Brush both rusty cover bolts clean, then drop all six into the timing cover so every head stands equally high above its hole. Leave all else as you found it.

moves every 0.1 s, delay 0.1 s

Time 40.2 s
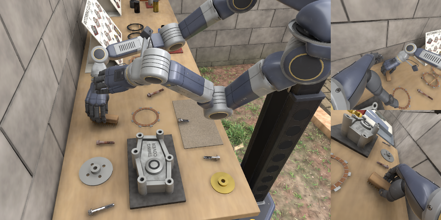C543 R443670424500599485497485401026t517525624i521566626m504565626r488564622l472562609e511616488 L470615410502578563600500497096t515526614i521380616m504379616r487379613l472384593e546629400

Rr500495498
Lt500500501m500501500
Lt500497503i498504503m500515503r500509503l499500500
R501499500 Lt500492506i496509506m500553494r500543503l501521511
Lt500488507i495512507m501569473r501574479l505558507
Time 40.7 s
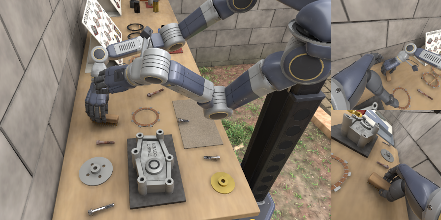C543 R443670424500599485497485401026t517524624i522566625m505565626r487564622l472561609e511616488 L470615410502578563600500497096t515525616i520382617m504388618r488384615l472385594e546629400

Lt503489506i496511505m502557458r502568454l507574480
Lt500492503m502527463r501537456l505554456
Li499503501m501508481r501510475l503522462
Lr501501491l500502481
Lm500501498r501500495l500499494
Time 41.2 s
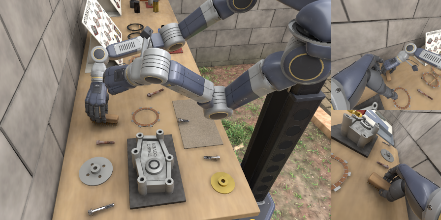C543 R443670424500599485497485401026t517524624i522566625m505565626r487564622l472561609e511616488 L470615410501578563600500497072t515512623i515394624m506456575r490460570l478462563e546629400

Rt499532488m500491496 Ll500499497
R502497500 Lr500500498
R502489500e497495504 Ll501500499
R501480500 Lr500500499
R501468500
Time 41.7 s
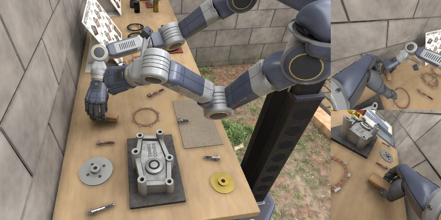C543 R443667425499599485497485401026t516524624i522566625m504565625r487564622l472561609e511616489 L470615410502578563600500497071t515512623i515394624m506457574r490460567l479461560e546629400

R502464500
R502469499
R501480499
R501491499
hold
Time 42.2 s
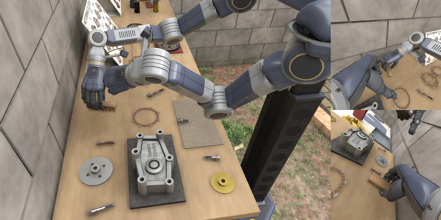C543 R443653424499599485497485401026t516524624i522566625m504565625r487564622l472561609e509613492 L470615410502578563600500497071t515512623i515394624m506457574r490460566l479461560e546629400

hold
hold
B500500499
B497502490
Rt499532489 B493506476
B490510461
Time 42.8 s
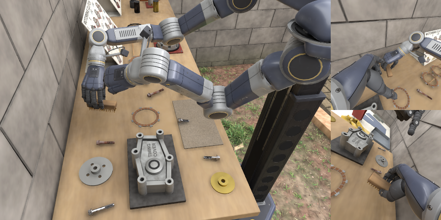C543 R444653427499599485495485401026t516524624i522566625m504565625r487564622l472561609e510612493 L470616412503578563600500495071t515512623i515394624m506457574r490460566l479461560e546629401

B487513448
B484515438
B483516433
B483517432
B483516435
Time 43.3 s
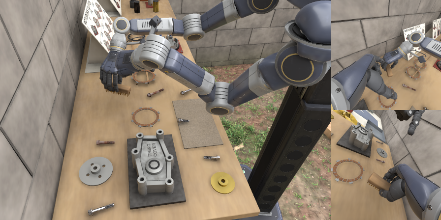C543 R456652454496599485473485405026t515524625i522565625m504565625r487564622l472561609e533613503 L479615434517578561596500473071t515512623i515394624m506457574r490460566l479461560e550629405

B485514441
B488512451
Ri499484495m500492498r501495498 B491509464
B495504480
hold
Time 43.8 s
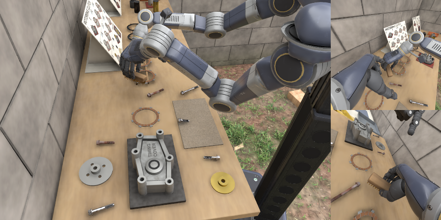C543 R471652474493599486456485411026t515524624i522565625m504565626r487564622l472561609e558612508 L489615450528578557590500456071t515512623i515394624m506457574r490460566l479461560e554629409

hold
hold
hold
hold
hold
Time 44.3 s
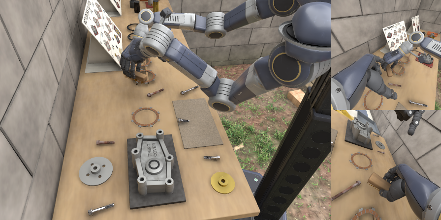C543 R471653475493599486456485412026t515524624i522565625m504565626r488565622l472561609e559612508 L489615450528578556590500456071t515512623i515394624m506457574r490460566l479461560e554629410

hold
R501499500
hold
L501499499
hold
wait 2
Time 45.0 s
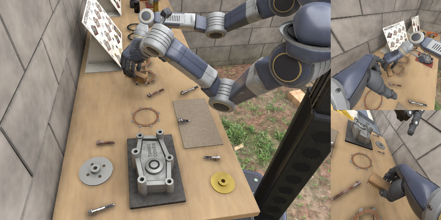C543 R471652475493599487456485412026t515524624i522565625m504565626r488565622l472561609e559612509 L489615450528578557590500456071t515512623i515394624m506457574r490460566l479461560e554629410

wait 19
Rm500491497l501500500
hold
hold
hold
hold
hold
hold
R501494499 L497504494499503502500t500488502i500511502
R501488499 L492509488497506504500t500482502i500518502
R501480499t501532489m501491496l499500500 L487515481495509507500
R501475499 L483519477494511510500t500488500i500511500
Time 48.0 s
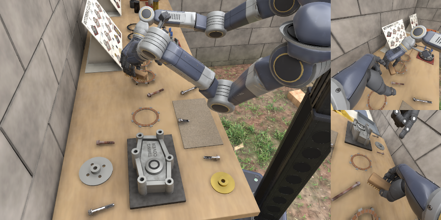C543 R471649475493599487456485412026t515524624i522565625m504565626r488565622l473561609e559612509 L486618447528581552587502450052t515499625i515408626m506457574r490460566l479461560e552629408

R501479499 L481521474494513510500t500489500i500511500
R502486498 L481521474493513510500t500487500i500511500
R501493499 L481521474493513511500t500488500i500511500
R501497500 L481521474494513511500t500491500i500511500
L481521474493512510500t500492500i500506500
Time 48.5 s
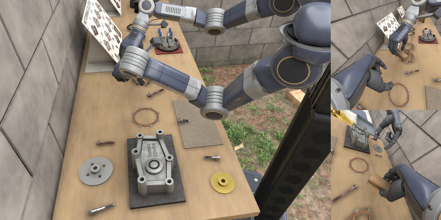C543 R471641475493599487456485412026t515524624i522565625m504565626r488565622l472561609e558609510 L475631432522591535570510429026t515482625i515424626m506457574r490460566l479461560e545630401

L481521475493512510500t500498500i500505500
L482521475493513511500
L482522474493513511500t500497499i500507499r500500499l500500499
L482522474493513511500t500498500i499501500r499500500l501500500
L482521474493513511500r499500500l501500500
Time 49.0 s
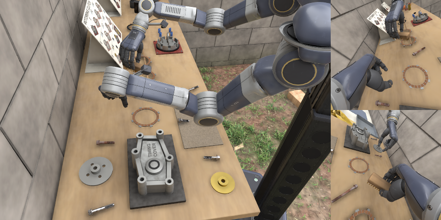C543 R471641475493599487456485412026t515524624i522565625m504565626r488565622l472561609e558609510 L464644417510598518549511413017t515477624i515433625m506457574r490460566l479461559e538629393

L482521474493513510500i500498500r500500501l500500501
L482522474493513510500e488494489
L482522475493513511500
L482522475494513511500
L484524476494512510500r500500499
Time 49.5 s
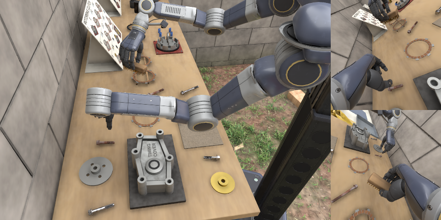C543 R471641474493599487456485412026t515524624i522565625m504565626r488565622l472561609e558609510 L453656403493600504523506403017t515476625i515431625m506457574r490460567l479461560e532627385

L486526479494510509500
L492523487496507506500
L498518496498503503500
L501510500
hold
